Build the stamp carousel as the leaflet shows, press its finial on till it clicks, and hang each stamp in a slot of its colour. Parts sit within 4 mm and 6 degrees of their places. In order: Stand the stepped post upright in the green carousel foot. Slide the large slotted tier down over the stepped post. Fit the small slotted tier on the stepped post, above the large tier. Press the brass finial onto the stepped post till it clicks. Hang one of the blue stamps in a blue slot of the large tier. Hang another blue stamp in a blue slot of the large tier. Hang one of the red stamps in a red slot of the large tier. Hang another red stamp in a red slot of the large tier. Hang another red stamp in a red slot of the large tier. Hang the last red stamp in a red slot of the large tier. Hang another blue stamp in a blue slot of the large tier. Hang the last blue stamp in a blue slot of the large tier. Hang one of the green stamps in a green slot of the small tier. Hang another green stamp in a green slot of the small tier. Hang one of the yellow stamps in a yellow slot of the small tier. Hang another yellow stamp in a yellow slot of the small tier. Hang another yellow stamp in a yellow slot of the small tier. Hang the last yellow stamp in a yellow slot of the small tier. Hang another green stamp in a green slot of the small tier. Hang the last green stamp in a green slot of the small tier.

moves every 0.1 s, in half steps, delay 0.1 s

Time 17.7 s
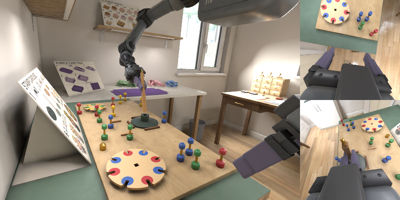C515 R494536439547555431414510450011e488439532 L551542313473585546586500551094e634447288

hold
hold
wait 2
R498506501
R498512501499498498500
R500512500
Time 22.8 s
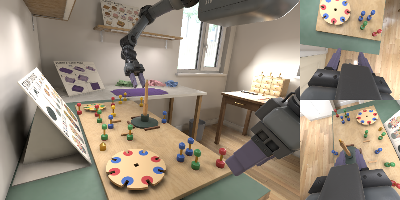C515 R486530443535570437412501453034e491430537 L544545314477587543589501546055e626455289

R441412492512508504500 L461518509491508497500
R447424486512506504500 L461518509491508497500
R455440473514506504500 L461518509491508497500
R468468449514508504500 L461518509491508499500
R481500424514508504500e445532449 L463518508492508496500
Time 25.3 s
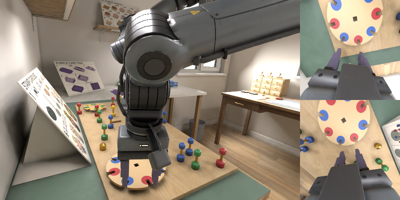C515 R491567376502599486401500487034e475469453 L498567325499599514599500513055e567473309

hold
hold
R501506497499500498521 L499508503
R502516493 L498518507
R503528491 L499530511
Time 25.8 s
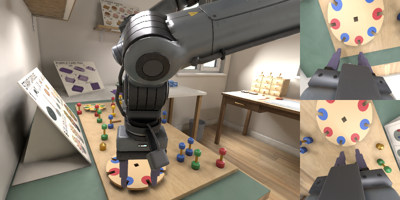C515 R491568376502599486401501487034e476470452 L498568326499599514599500513055e567473310

R503536489 L499536511
R500536494 L499536509
R499532496 L498532507
R501524497 L500524506
R503516495 L500516506
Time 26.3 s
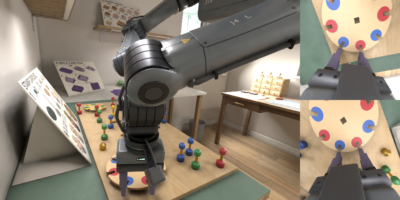C515 R492577374502599486401501487055e480473448 L498577328499599514599500513055e565476314

R500508494 L499508503
R498502494 L497502505
hold
hold
R500500500
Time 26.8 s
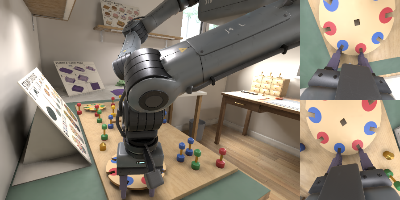C515 R492579373502599486401501487055e481474447 L498579329498599514599500513055e564476315

hold
R500500500500500500460 L500500500500500500460
R500500500500500500460 L500500500500500500460
R500500500500500500460 L500500500500500500460
R500500500500500500460
R500500500500500500490 L500500500500500500460
R500500500500500500490 L500500500500500500490
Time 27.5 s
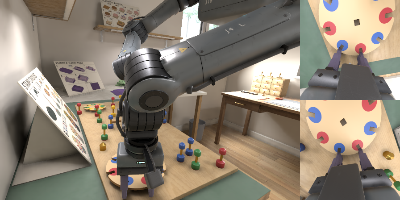C515 R492579373502599486401501487052e481474447 L498579329498599514599500513052e564476315

R500498500500500500490 L500498500500500500490
R500492500 L500492500500500500490
R499482498 L500482500
R499462498 L498462501
R501442497 L499442503
R505428503e473472513 L504428507
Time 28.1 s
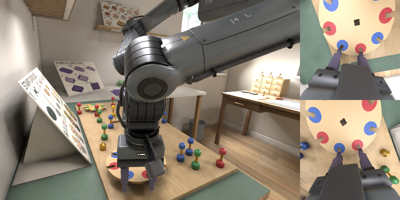C515 R492571373502599486401500487052e478471449 L498571329498599513599500513052e566475311

R513422513e471470520 L512424517
R527428531e475478534 L525430536e520476464
R539440548e480486542 L538442551e518464458
R549448559e486490547 L548450562e515460461
R555452564e488492546 L552452567e508456466
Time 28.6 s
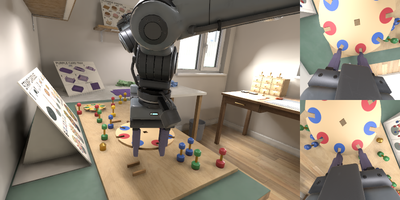C515 R500553383501599486401500488052e472466459 L505553339498599513599500514052e571467301

R555454564e482480535 L552454569e500454468
R556456566e477466525 L553456571e491452473
R554462566e475458515 L553462571e483452480
R556472566e480460509 L553472571e477458489
R555486564e487474506 L554486568e481482500
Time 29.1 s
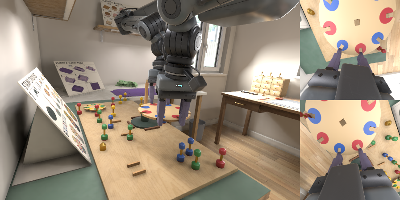C515 R514542401502599486401500488052e466457465 L520542357498599513599500514052e568455295

R551498559e496494512 L548498562e489506510
R539504546 L537504549e493512511
R525504530 L523504532e490502508
R512502511 L509502514e492496503
L501500504e497496499
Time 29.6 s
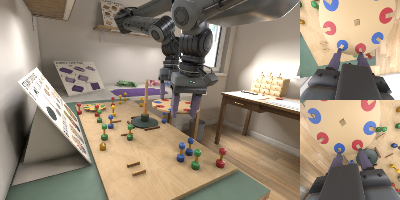C515 R523542411502599486401500488052e466458468 L529542368498599513599500514052e565456297

hold
R502500499
R502498499 L501498502
R502490499e499490498 L501490502e502490499
R501476497e499476498 L499476503e502476499
R499460498e499462498 L498460501e500462500
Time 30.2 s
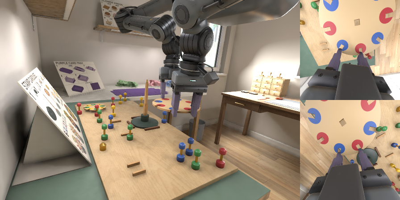C515 R523539412502599486401500488052e466455468 L529540368498599513599500514052e565453297

R501450497e499456496 L498450501e499454498
R501450497e499454496 L501448502e499454498
R502456499e500458500 L501456502e500458500
R502460499e500460500 L499460503e500460500
R501462497e500462500 L498462501e502460499
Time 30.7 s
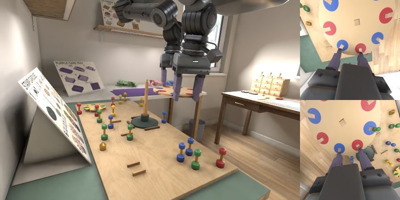C515 R523527412502599486401500488052e466443468 L529527368499599514599500514052e565441297

R501466497e501462502 L498464501e502462499
R501476497e504470505 L499476503e503468501
L499490503
hold
R502500499
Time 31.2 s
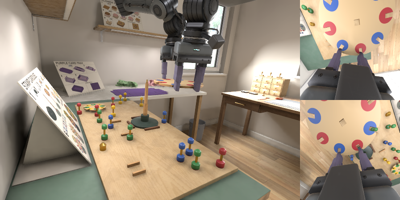C515 R523522411502599486401501488052e467437468 L529522368499599513599500514052e565435297

hold
hold
B500498500
B500490500
B500478500
B500465500
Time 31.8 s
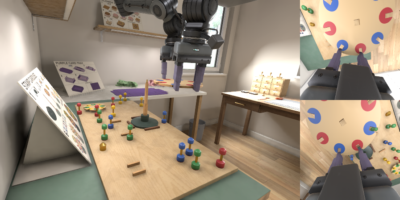C515 R522521413502599486401500488052e464437472 L527522370499599513599500514052e563434301

B499454500
B499446500
B500441500
B500439500
B500441500
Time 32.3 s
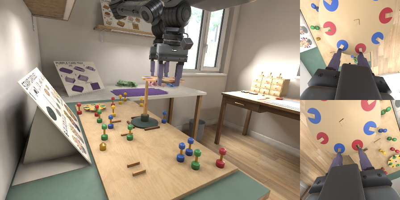C515 R507521438502599486401500488052e449437498 L513522395499599513599500514052e548434327

B500446500
B500454500
L500500500 B499465500
B499478500
B500491500
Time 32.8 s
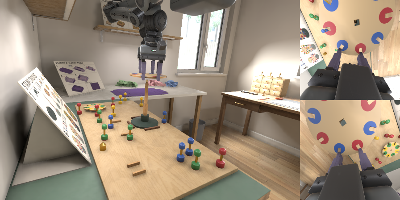C515 R495521461502599486401500488052e438437518 L500522417499599514599500514052e536435347

hold
hold
hold
hold
hold
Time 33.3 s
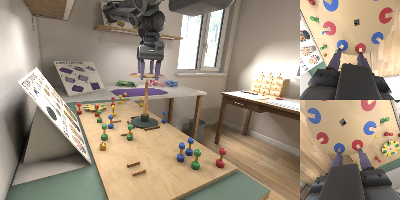C515 R494521461502599486401500488052e438437518 L500522418499599514599500514052e536435347

R501510497497500491500 L501504497497500491500e474488511
R503522497494500481500 L501508496494500481500e448476522
R499526498492502475500 L496508499492500475500e435472532
R502526499492502471500 L498508501492500471500e432472542
R500524500493500473500 L498508501494500475500e444480540
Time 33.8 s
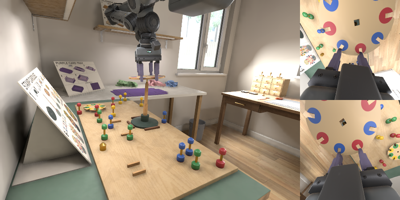C515 R495526461516597482402514488052e439438532 L500523417513599509598485513052e524429354

R499522498494500481500 L496510499494500481500e458488533
R499520498496502489500 L498514501e474494523
R498516501 L498514501e487494511
R498510501 L498512501500500500500e491492505
R500506500 L500508500e492490503
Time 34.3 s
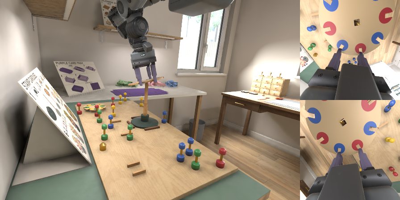C515 R495532461528593478404526487052e441439537 L499527417525597506596474514052e517427359

R500504500 Le492488503
R502502499 L502502499
R504502499 L504502499e497490499
L506502498e499494498
R506502498 L506502498
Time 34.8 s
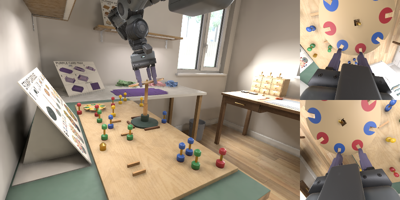C515 R495532460528593478404526487052e441440536 L500528417525597506596474514052e516424359

R506502500503500501500 L506502500
R504500499503500508500 L506506498501500508500
R499500498505500515500 L502510499503500516500
R498498501507500521500 L502512499506500523500e542516467
R496496501507500527500 L498512501508500529500e554518459
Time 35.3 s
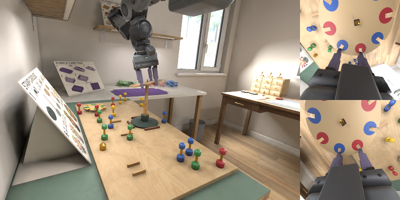C515 R496533460520596481402518488052e441441531 L501529417518598508597482514052e521426355

R496498501507500527500 L496512501507500527500
R494498502505500522500 L496512499506500523500
R494498500503500514500 L496506499504500513500
hold
hold
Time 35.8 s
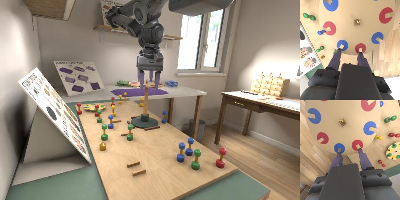C515 R495532460502599485401500489052e441443522 L500532417498599513599500513052e530429349

L501500502
hold
hold
R500510500 L500510500
R498524501 L500524500
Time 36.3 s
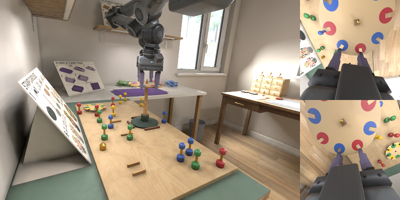C515 R494533460502599485401500488052e441443522 L500533417498599513599500513052e530429349

R501538502 L501538502
R501548502 L501546502
R500552500 L500552500
R500552500e511516496 L500552500
R500550500 L500550500
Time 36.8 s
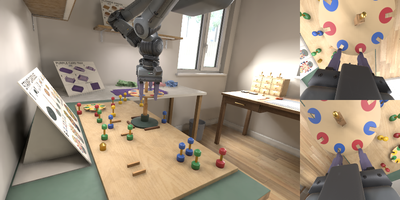C515 R495546461502599485401501488052e445448523 L500546417499599513599500513052e530436352

R500546500 L500546500
R500536500 L500536500
R500526500 L500526500
R500516500 L500516500
R500510500 L500510500
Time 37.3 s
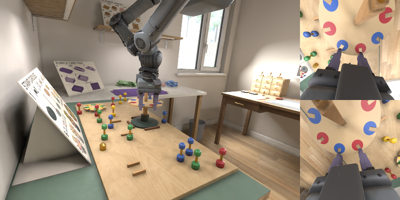C515 R495555461502599485401501488052e447452523 L500555417499599513599500513052e531442355

hold
hold
hold
R500502500500500500510 L500502500500498500510
R500502500500500500504 L500502500500498500504
hold
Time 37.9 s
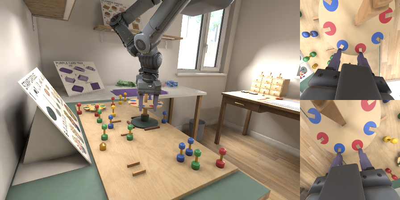C515 R495555461502599485401501488052e447452523 L500555417499599513599500513052e531442355

R499500504 L501500496
R497494511 L501496491500500500500e498490494
R495486523 L502488480
R490476533 L501480472
R473472539e482466540 L496480463502494499500
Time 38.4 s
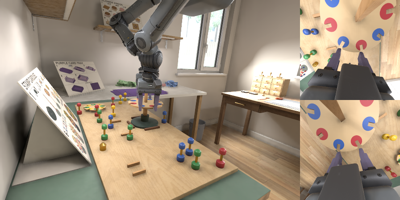C515 R494553465502599485401500488056e446449528 L501553413498599513599500513056e532439352

R453474541e478458547 L487484460503488501500
R431480540e481454557 L475496458503480503500
R419490542e486452559 L466508456506474504500
R410500540e491456556 L460514456506470504500
R408508541498498501500e496462550 L460518454506468504500
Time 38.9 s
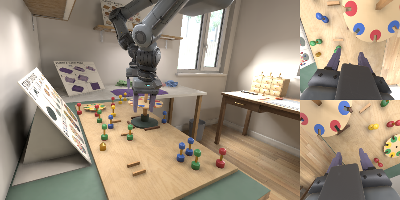C515 R474549476502599485401501489056e441437542 L493553401493598516594502533056e538437348

R408514541e499468542 L460520456508468504500
R408518539e501474534 L458520455508468506500
R407520537e503482527 L457520453506468506500
R408522541498500501500e503486520 L460520454506470504500
R410522540e500488513 L460518454506470504500
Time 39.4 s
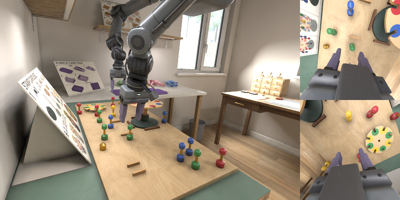C515 R449554488502599484401500487056e441430551 L482559389483597519580502560056e541440348

R410524539e499494504 L458518457506468504500
R413530537e499502496 L460518454506468504500
R415536537e500510487 L458518455506468506500
R421540535498500501500e499516479 L462518456506470504500
R429538532 L466516461506474504500
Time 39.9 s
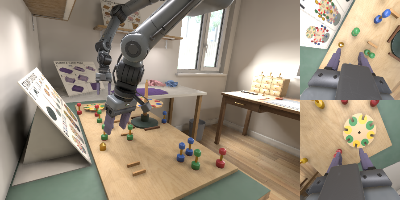C515 R425562498502599483401500488056e441432549 L471564376474595518558501581056e541445351

R449528523 L474510473503482503500
R469518515500500500500 L488508483501488502500
R485508507 L494504494
hold
R500500500
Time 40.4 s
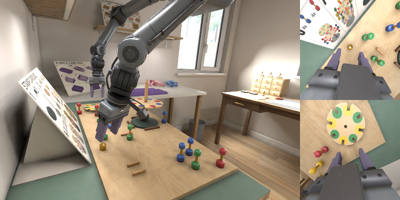C515 R417567502502598483401500487056e441435546 L467566372470594517550500587056e540447353

hold
hold
hold
R501500497
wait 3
R501510497500500500484 L498506501502500499478
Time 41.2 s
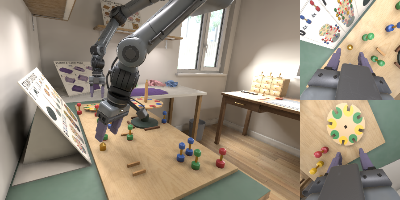C515 R417567501502598483401500487056e441435545 L467565372470594517550500586056e540447353

R502520493 L494516502
R503530489 L491528505
R500534487 L490534508
R503536491 L490534508
R503532495 L491530505
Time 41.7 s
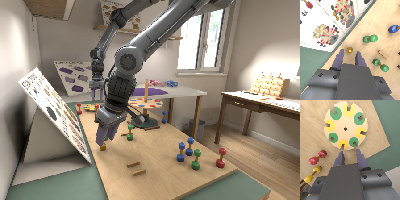C515 R418575499502598483401500487040e443442539 L465573374471594518550499586034e536452360

R501524496 L493526504
R498516494 L493522504
R500508494500498500500 L494516502
R501502496 L496510501
L498506501
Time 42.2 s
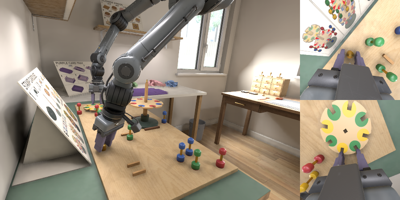C515 R418579497502598483401500487040e444445536 L463578375471594518550499586034e533455367

hold
hold
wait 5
R500500500500500500460 L499500498500500500466
hold
hold
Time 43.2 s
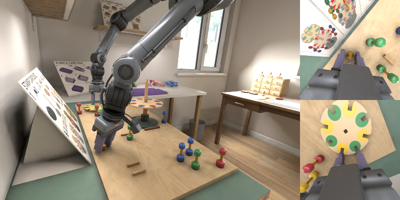C515 R418579497502598483401500487040e444445536 L463578374471594518550499586034e532456367

hold
hold
hold
R500494500 L502496499
R500486500 L502490499
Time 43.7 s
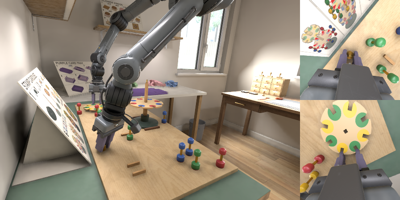C515 R418578498502598483401500486034e444445536 L463578374471594518550499586022e533455367

R499468498 L501480502
R501450497 L504466505501502502500
R511436494498500501500e484450541 L514454510503504503500
R527430485496500499500e486446547 L527448516505508503500e537464439
R540426476494500500500 L538446525506510504500e544464441
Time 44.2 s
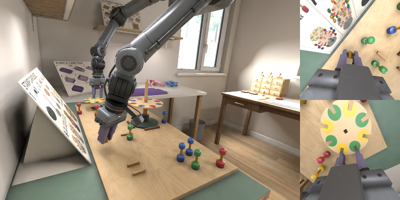C515 R421564496502598481401499487034e441434546 L466568377470593520553499585022e539449355

R553424470492500503500 L546446531506514506500e553466444
R562426465492500501500 L551446534509516508500e556468452
R566428463492500501500 L552446535509516508500e553468457
R567434461492500501500 L552444535509516508500
R575444458492500501500 L552446537509516508500
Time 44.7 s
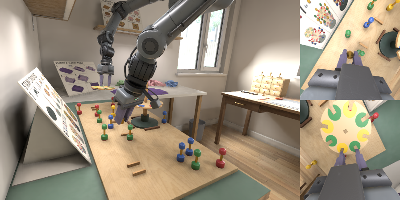C515 R438544486500597475401496487034e442424558 L480553386467589530564498577022e554440342

R580452454490500501500 L554446535509514508500
R582456454491500503500 L554446535508514506500
R583458453491500503500 L552446535508516506500
R583458453492500501500e496506487 L551446534507516508500
R585460453492498501500e493510479 L554446535507516508500
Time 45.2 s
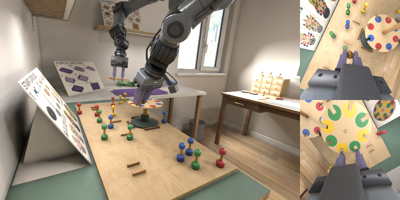C515 R460531474498594467401493488034e443424559 L495538396466585541575498566022e569432335

R583462453491498503500e494518475 L554444535509516508500
R585472453491500503500e493528466 L552444535509516508500
R587484452492500501500 L552446535509516508500
R585498451492500501500 L551448532508514506500
R582510454492500503500 L546454529506512504500
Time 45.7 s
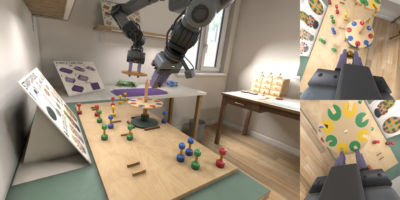C515 R484525460496591459401490488034e441433548 L509522405467579552584499555022e582424332

R570512462492500503500 L535464524506510504500
R546510474 L522478516505508503500
R525506487e504518480 L511488509503504501500
R509502495498500501500e499502490 L503494503
Re497498499
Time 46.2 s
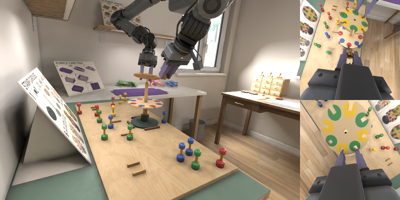C515 R495528454495590456401489488034e444442540 L515516409468577556587499550022e587422332

Le495496497
hold
hold
hold
hold
R499506498500498500500
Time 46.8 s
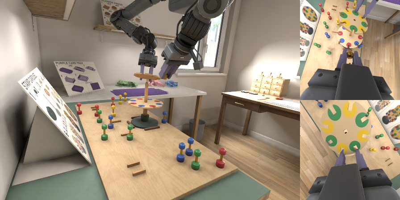C515 R495528454495590456401488488034e443442540 L515517409468577556587499550022e587421332

R497512499500496500500
R500514500
R501514502
R501514502
R501512504 L500500500
